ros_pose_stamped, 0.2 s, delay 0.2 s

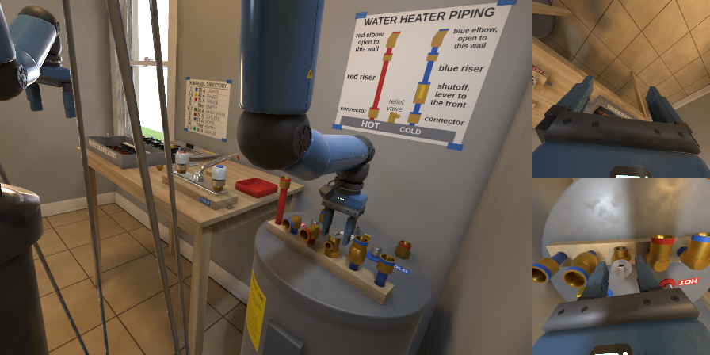R 353 -425 90, 0 0 -100, 57 82 0, 48. L 475 430 290, 10 6 -99, 0 100 6, 94. Camera -224 -239 387, 96 3 -28, 7 -99 13
right_pose: {position: {x: 0.3532, y: -0.4250, z: 0.0901}, orientation: {x: 0.301, y: 0.954, z: 0.001, w: 0.000}}
right_gripper: {position: 0.0478}
left_pose: {position: {x: 0.4749, y: 0.4297, z: 0.2903}, orientation: {x: 0.000, y: 0.998, z: 0.028, w: 0.053}}
left_gripper: {position: 0.0940}

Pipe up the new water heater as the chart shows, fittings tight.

right_pose: {position: {x: 0.3532, y: -0.4243, z: 0.0812}, orientation: {x: 0.301, y: 0.954, z: 0.000, w: 0.001}}
right_gripper: {position: 0.0168}
left_pose: {position: {x: 0.4749, y: 0.4298, z: 0.2903}, orientation: {x: -0.001, y: 0.998, z: 0.028, w: 0.053}}
